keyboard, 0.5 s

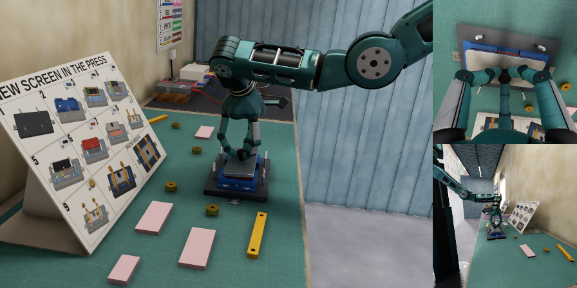R 80 341 805, 6 100 1, -51 4 -86, 16, tips 0 -16 150, 13 8 150, -16 9 151. Base. Camera 408, 2 37 93, 100 -5 0

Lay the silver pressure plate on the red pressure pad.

> a1 f6 s1 k1 j3 x1
